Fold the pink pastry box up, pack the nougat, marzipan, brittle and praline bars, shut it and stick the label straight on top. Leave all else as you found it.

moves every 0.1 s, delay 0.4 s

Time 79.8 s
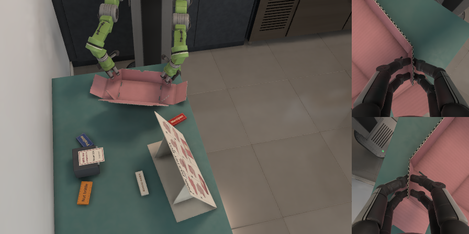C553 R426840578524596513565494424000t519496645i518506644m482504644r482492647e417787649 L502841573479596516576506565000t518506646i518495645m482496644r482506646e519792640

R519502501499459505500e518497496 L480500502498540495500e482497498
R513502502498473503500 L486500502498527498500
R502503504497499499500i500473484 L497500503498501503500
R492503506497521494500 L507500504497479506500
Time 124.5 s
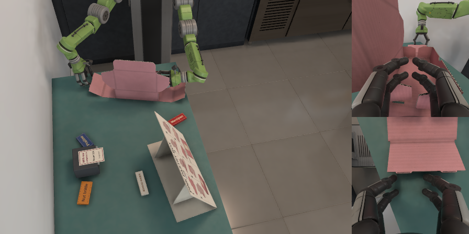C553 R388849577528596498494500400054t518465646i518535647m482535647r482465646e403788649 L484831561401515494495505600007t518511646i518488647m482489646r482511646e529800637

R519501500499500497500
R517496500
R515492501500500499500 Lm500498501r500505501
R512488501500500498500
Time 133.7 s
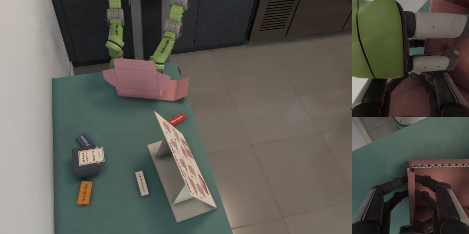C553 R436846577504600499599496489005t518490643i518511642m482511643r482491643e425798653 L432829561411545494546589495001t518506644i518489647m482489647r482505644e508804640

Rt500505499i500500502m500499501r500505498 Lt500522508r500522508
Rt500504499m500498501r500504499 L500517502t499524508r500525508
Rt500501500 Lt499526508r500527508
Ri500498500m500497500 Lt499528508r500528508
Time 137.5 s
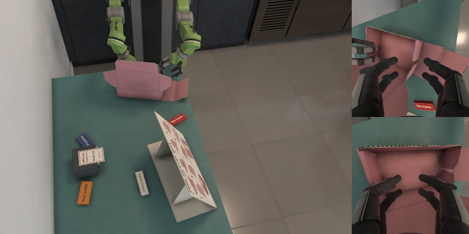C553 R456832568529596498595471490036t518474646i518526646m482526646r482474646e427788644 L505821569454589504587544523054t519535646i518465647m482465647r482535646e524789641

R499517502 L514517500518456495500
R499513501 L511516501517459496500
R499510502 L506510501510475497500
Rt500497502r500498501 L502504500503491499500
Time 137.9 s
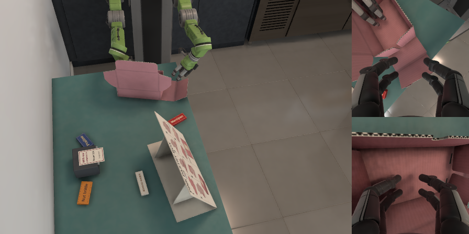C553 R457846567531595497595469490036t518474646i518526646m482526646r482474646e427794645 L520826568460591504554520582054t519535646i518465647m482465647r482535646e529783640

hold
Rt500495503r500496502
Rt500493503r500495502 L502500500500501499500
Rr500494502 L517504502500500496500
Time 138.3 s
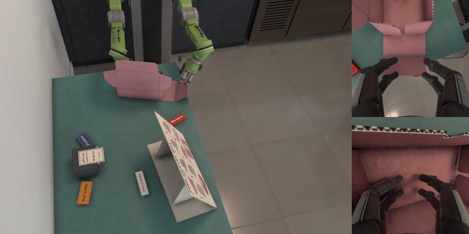C553 R457849567530595496595470490032t518477645i518526646m482526646r482477645e427796645 L524831568463593504511500599054t519535646i518465647m482465647r482535646e530783640

Rt500492503r500494502 L533508503500498493500
Rt500491503r500494502 L539513504499498492500
Rr500493502 L537518503499498493500
Rt500491503r500493502 L523526502500499495500
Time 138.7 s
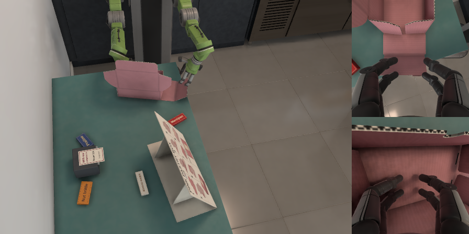C553 R457849567530595497595470490032t519478645i518526646m482526646r482477646e427796645 L526832568464593504511500599054t519535646i518465647m482465647r482535646e530783640

Rt500491503 L508531501
Rt500490503 L498529501
Rr500493501 L494521500
L490511500499500500500
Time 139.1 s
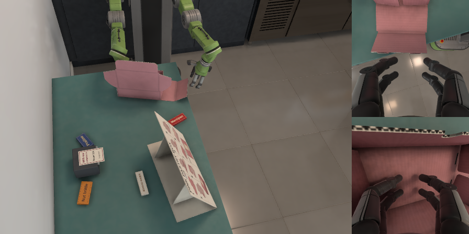C553 R457849567530595496595470490033t519476646i518526646m482526646r482476646e427796645 L542838569473596502507500600054t519535646i518465647m482465647r482535646e533786640

Rt499490503 L486503501499500502500
Rt499489503r500493501 L486496501500499507500
L487493500501500511500
Rr500493502 L486495500501500512500
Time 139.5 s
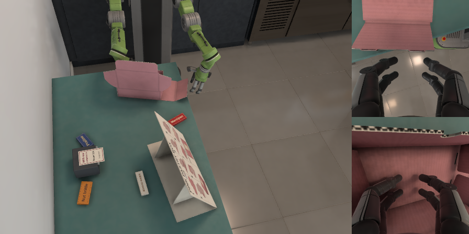C553 R457848567530595496595470490034t519476646i518526646m482526646r482475647e427796645 L541849569474597502508500600054t519535646i518465647m482465647r482535646e533791640

Rt499489503r500494502 L482500501500500510500
Rt499488503 L480503501500500507500e497505502
L480503501500500504500e495506503
L483499501e494502503
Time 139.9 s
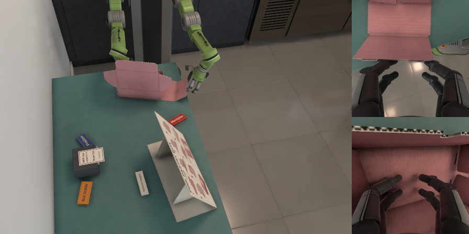C553 R457848567530595497595470490034t519475646i518526646m482526646r482474646e428795645 L535848569463593503508500600054t519535646i518465647m482465647r482535646e533791641

L485493500e495499502
L486490500500500501500
Rr500495501 L488487500499503502500
L491487500492515505500
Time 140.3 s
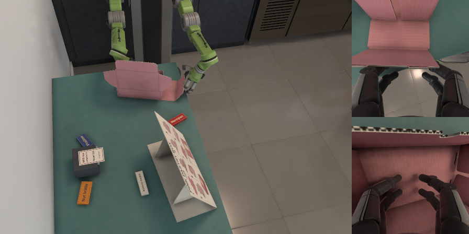C553 R457848567530595496595470490035t519475647i518526646m482526646r482473647e428796645 L527849570455589503507501600054t519535646i518465647m482465646r482535646e532792641

L494490500484529507500
Rt499488502r500496501 L495493501478539508500
L494494501475543508500
Rt499489502 L491494500473544507500
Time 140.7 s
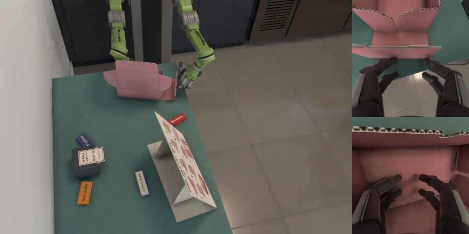C553 R457848567529595496595470490035t519475647i518526646m482526646r482473647e428796645 L522844570453588503511503599055t519535646i518465647m482465647r482535646e530791643

L486493500472543506500
L480490501472541503500
Re499503503 L476487501474537500500i500498500e490510503
L470486501480529496500
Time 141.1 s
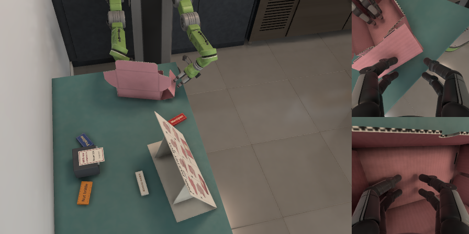C553 R457848567530595496595470490035t519474646i518526646m482526646r482473647e428796645 L520840571444583503559537571054t519535646i518466646m482465647r482535646e532792642

Rr500497501 L467488502488519492500i500497500
L466491502494510490500
L465495501498503490500i500499500
Rr500497502 L465503500500500490500r500497500
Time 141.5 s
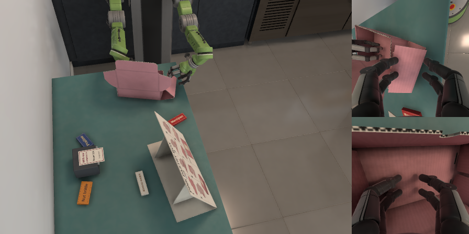C553 R457848567530595496595470490035t519475646i518526646m482526646r482473646e428795645 L511835571443582504582557509052t519535646i518467646m482465647r482535646e530795642

L469510501500500491500i500501500r500496500
L481509501500500495500
Lr500496500
Rt498489502 L499500500r500499500
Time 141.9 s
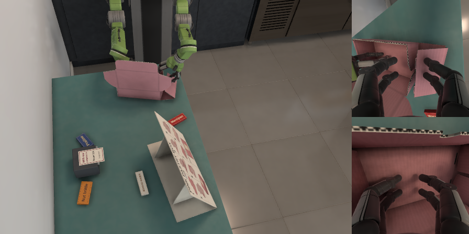C553 R457848567530595496595470490035t519475646i518526646m482526646r482473646e428795645 L497832572456590503590544493055t519535647i518464646m482465647r482538646e522796644

L500500500
Lr500501500
L500498499t500497500i500502500m500503500r500497500
L504481498500500499500t500492500i500508500m500508500r500492500
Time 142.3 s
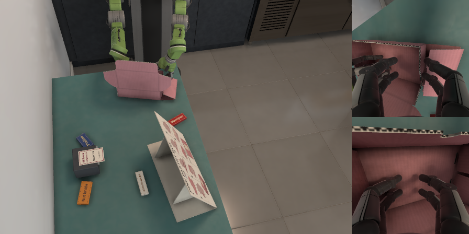C553 R457848567530595496595470490035t519475646i518526646m482526646r482474647e428795645 L491835573463593503592537493055t519535646i518465646m482465647r482534647e518798645

Rt499489503 L511466495500500498500t500488500i500512500m500512500r500488500
Re499505502 L525469490500500496500t500488500i500512500m500512500r500488500e506471489
Rt500489503e499506502 L537480486500500494500t500497499i500503499m500504499r500496499e509470487
L543485483500500493500t500492498i500511497m500512497r500488497
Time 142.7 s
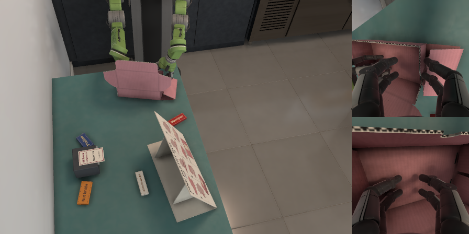C553 R457848567530595496595470489035t518475646i518526646m482526646r482474647e427795645 L491834573462593503592538493053t519534647i518466646m482466647r482533647e518797645

L540488484500500493500t500497500i500503500m500503500r500498500
L525493490t500496499i500505499m500506499r500495499
L508497497499500498500t500501502i500498502m500498502r500503502
Lt500499500i500502500m500502500r500498500
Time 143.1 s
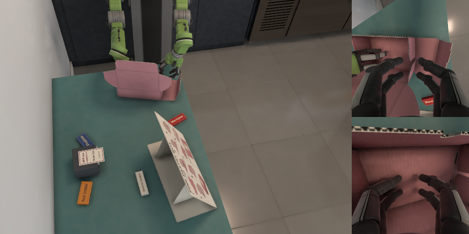C553 R457848567530595496595470490035t518475646i518526646m482526646r482474647e427796645 L503822568469595502595531493031t519523646i518476646m482477646r482522646e520786640

Lt500494499i500508498m500508498r500491498
L502502501t500501500i500500501m500499500r500501500
Rt500490502 L515510506500500501500t500502501
Rr500495501 L526519511501500502500i500495502
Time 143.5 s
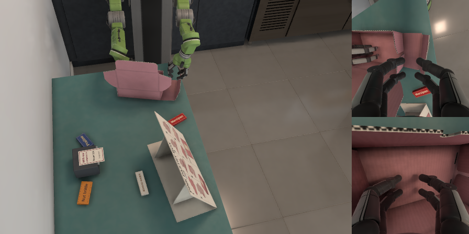C553 R457848567530595496595470490035t518475646i518526646m482526646r482474647e427796645 L513820564473596502596527492024t519520646i518480646m482482646r482519646e523782636

L522525510501500502500m500497501
L512527506
L502524503
L496519502
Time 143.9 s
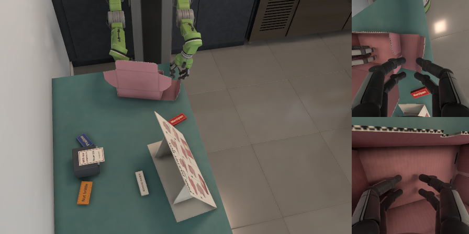C553 R457848567530595496595470490035t518475646i518526646m482526646r482474647e428796645 L517822565473596502596527493022t519519646i518482646m482482646r482518646e524783637

L494517501
Rt501491503 L494516500499500500500
L496510500
hold
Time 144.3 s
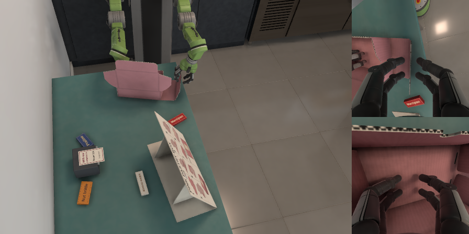C553 R457848567530595496595470490035t518475646i518526646m482526646r482474646e427796645 L521833568471596503595529493024t519520647i518480647m482480647r482519646e527790640

L499499500500500500500
hold
Lt500497500i500503500m500503500r500498501
Rt500491503 L500500500t500494500i500505500m500505500r500496501
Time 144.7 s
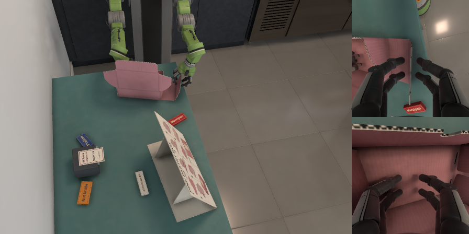C553 R457848567530595496595470490035t519475646i518526646m482526646r482474646e428796645 L520838568471596502595529492024t519520647i518480647m482480647r482519646e526794641

Li500505500m500505500
Lt500494500i500505500m500505500r500494500
Lt500494500i500506500m500505500r500494500
Lt500494500m500505500r500494500
Lt500494500i500506500m500505500r500494500
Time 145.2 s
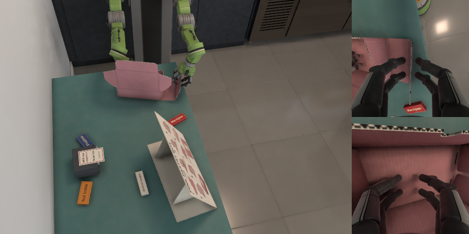C553 R457848567530595496595470490035t519475646i518526646m482526646r482474647e427796645 L520838568471596502595529492017t519516647i518483647m482483647r482517647e526794641

Rt499490502 Lt500494500i500506500m500505500r500494500
Lt500498500i500506500m500505500r500494500
Lt500498499i500502499m500501499r500498499
Lt500490495i500513493m500513494r500487493
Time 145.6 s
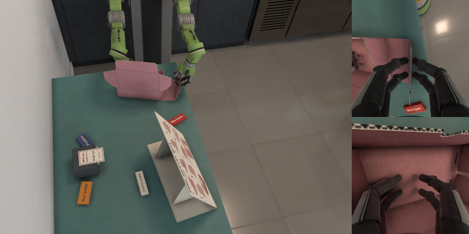C553 R457848567530595496595470490035t519475646i518526646m482526646r482474647e427796645 L520838568471596502595529492005t519509647i518489647m482489647r482511647e526794641

Lt500481490i500524486m500524487r500476486
Rt499491503 Lt500476486i500532479m500531480r500469480
Li500531480m500530481
Lt500478487
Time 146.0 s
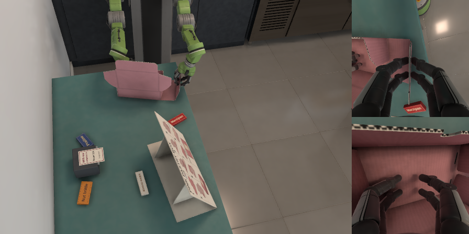C553 R457848567530595496595470490035t519475646i518526646m482526646r482474647e428796645 L520838568471596502595529492000t519507647i518491648m482491647r482508647e526794641

Lr500471482
L499498500
L495486500500500502500
L490473501
L482470501500500497500
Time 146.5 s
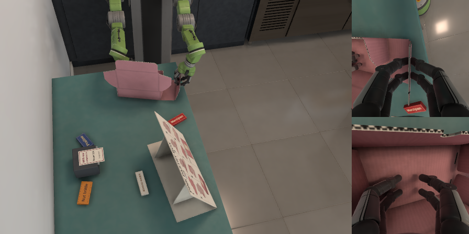C553 R457848567530595496595470490035t518475646i518526646m482526646r482474647e427796645 L520838568471596502595529492000t519505646i518493646m482493646r482505646e526794641

L474473501500500491500
L470477501500500493500
Rr500496501 L470480502500500499500
Re499506503 L479488501501500508500e499483502
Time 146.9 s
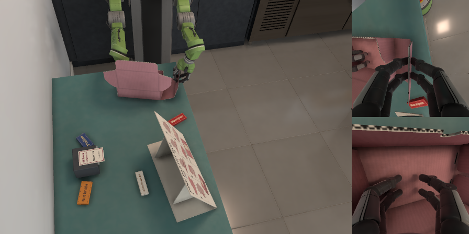C553 R457848567530595497595470490035t518475646i518526646m482526646r482474647e428796645 L517831568470595502595530492000t519505646i518493646m482493646r482505646e525790641

L492495500501500516500
Rt500490502 L507502500501500522500
L517507499502500525500
L523511499502499524500
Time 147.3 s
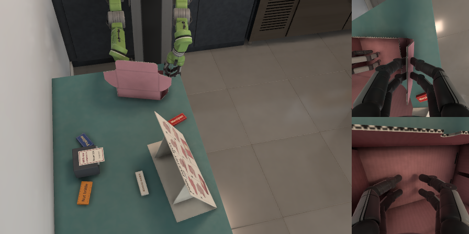C553 R457848567530595497595470490034t518475646i518526646m482526646r482474647e428796645 L505822569477597501597523492000t519505646i518492646m482493646r482505646e520785641

L526515499501499521500
Rr500496502 L528518499500500517500m500531481r500473483
L527521499500500511500
L522526499500500496500
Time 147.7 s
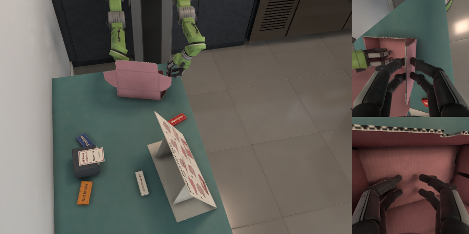C553 R457848567530595496595470490035t518475646i518526646m482526646r482474646e428796645 L508822569448585505585553493000t519505646i518492646m482492646r482505646e526782641

Rr500496502 L515527499499500483500
R499510503 L506517500499499485500
hold
L500501500
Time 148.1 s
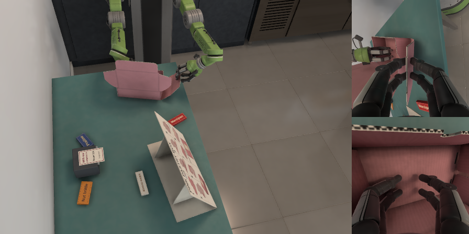C553 R457848567530595496595470490035t518475646i518526646m482526646r482474646e427796645 L520830568431573506572569494000t519505646i518492646m482492646r482505646e535783637

Rr500496502
hold
L499501500t500484491i500525486m500524486r500479488
Lt500494497i500509496m500509496r500492496
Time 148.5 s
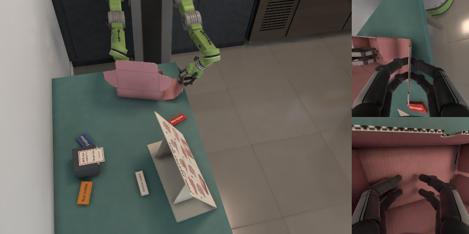C553 R457848567530595496595470490035t518475646i518526646m482526646r482474647e427796645 L523836568444582504582557493000t519505646i518492646m482492646r482505646e534787638

Lt500501500i500499500m500499500r500501500
Lt500501500
Lt500501500i500498500m500498500r500501500
Lt500502500i500498500m500498500r500501500
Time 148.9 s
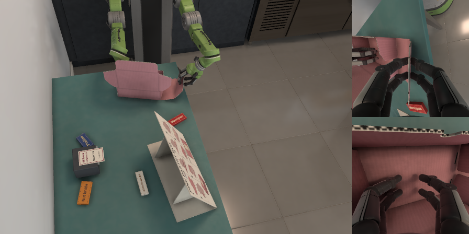C553 R457848567530595496595470490035t518475646i518526646m482526646r482474647e427796645 L523837568444583504582556493000t519505646i518492646m482492646r482505646e534787638

Lt500506500i500495500m500495500r500505500
Lt500513500i500489500m500489500r500512500
Lt500511500i500491500m500491500
Rt500490503 Li500494500m500494500
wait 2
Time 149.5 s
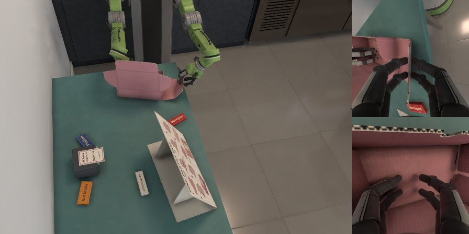C553 R457848567530595496595470490035t518475646i518526646m482526646r482474647e427796645 L523837568444583504582556493008t519511647i518487647m482488647r482510646e534787638

hold
Rr500496501
L500499500
L504494500
L508488500
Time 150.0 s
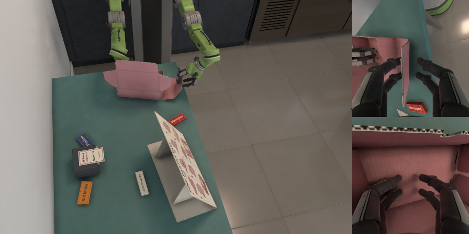C553 R457848567530595496595470490035t518475646i518526646m482526646r482474647e427796645 L523837568444583504582556493025t519520647i518480647m482480647r482520646e534787638

L509485499
L509485499
L509485499
L508487500
L505492500
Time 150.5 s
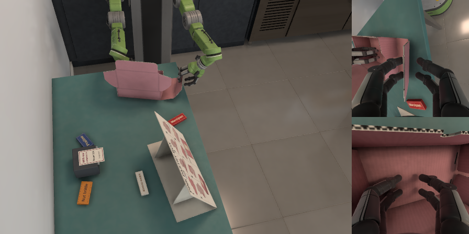C553 R457848567530595496595470490035t518475646i518526646m482526646r482474647e428796645 L525833567444583504582556493025t519520647i518480647m482480647r482520646e535786638

hold
hold
Rt500490502
L501500500t500497500i500503500m500503500r500498500
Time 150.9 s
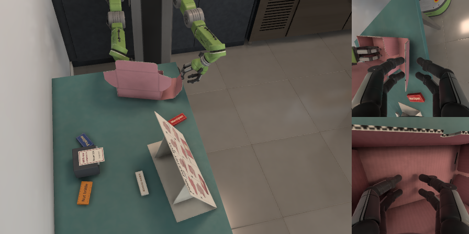C553 R457848567530595496595470490035t518475646i518526646m482526646r482474647e428796645 L529828567444583504582556493025t519520647i518480647m482480647r482520646e536781636

L510505502500500504500t500495500i500505500m500505500r500496500
L518513504501500508500i500505500r500496500
L513529506501500512500t500495500i500505500m500505500r500496500
L500542506500500514500t500495500i500505500m500505500r500496500
L482542504500499514500i500504500r500496500e502525500
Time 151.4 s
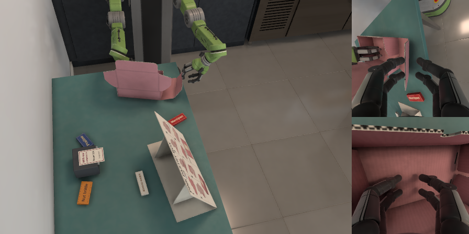C553 R457848567530595496595470490035t518475646i518526646m482526646r482474647e428796645 L530828567443582504582557493022t519519647i518481647m482481647r482519646e537781636

Re499503503 L469534503500499512500t500498499i500504499m500503499r500497499e495524501
L467521502500500507500t500493497i500512495m500511495r500489496e490517504
L473509501t500499500i500502500m500501500r500499500e488510506
L476504502t500496499i500506498m500507498r500494498e487509508
